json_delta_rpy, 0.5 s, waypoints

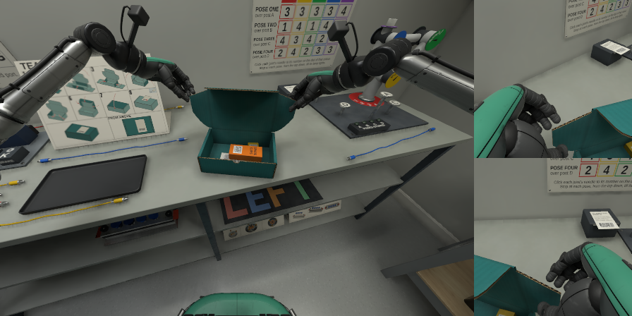R 622 -169 182, 5 57 -82, 99 -11 -1, 28, tips 15 25 124, 21 68 125, 4 68 126, -13 69 122, -27 71 109. L 646 152 202, -4 -57 -82, -100 8 0, 29, tips 14 -25 124, 21 -69 126, 3 -68 126, -13 -69 122, -28 -70 110. Base. Head 0 36. Camera 162 0 414, 70 0 -71, 0 -100 0

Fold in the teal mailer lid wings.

{"right": {"position": {"x": 0.5, "y": 0.1, "z": 0.2}, "rotation": {"roll": 0.0, "pitch": 0.1, "yaw": 0.0}, "thumb": {"thumb_x": 0.0, "thumb_y": -0.6, "thumb_z": 0.0}, "index": {"index_x": 0.0, "index_y": 0.1, "index_z": 0.0}, "middle": {"middle_x": 0.0, "middle_y": 0.1, "middle_z": 0.0}, "ring": {"ring_x": -0.1, "ring_y": -0.1, "ring_z": 0.0}, "little": {"little_x": 0.1, "little_y": -0.5, "little_z": 0.0}}, "left": {"position": {"x": 7.3, "y": -16.9, "z": -22.4}, "rotation": {"roll": 0.0, "pitch": 0.6, "yaw": -1.9}, "index": {"index_x": 0.8, "index_y": 0.2, "index_z": 0.6}, "middle": {"middle_x": -0.4, "middle_y": 0.2, "middle_z": -0.2}, "ring": {"ring_x": 0.0, "ring_y": -0.1, "ring_z": 0.0}, "little": {"little_x": 0.0, "little_y": 0.2, "little_z": 0.0}}, "base": {"forward": 0.0, "left": 0.2, "turn_left": 0.0}}
